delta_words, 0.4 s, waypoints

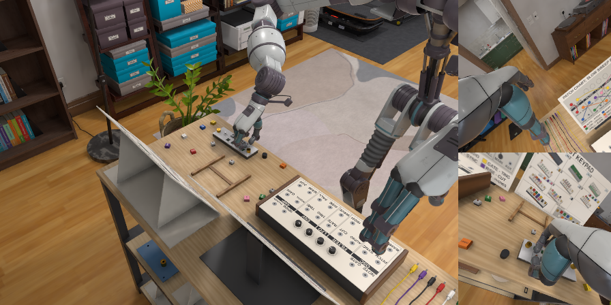R 57 913 1082, 0 100 0, -80 0 -60, 3, tips 24 42 133, 27 73 135, 9 56 78. L 262 453 369, 0 100 0, 86 0 52, 119, tips 22 14 152, 30 -130 154, 6 -130 154. Base. Camera 936, -1 66 75, 100 1 0

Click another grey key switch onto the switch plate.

R left 1 up 9 away 1 tipaway 0 open 1t500499500i500503499m500498511 L right 0 B500501500
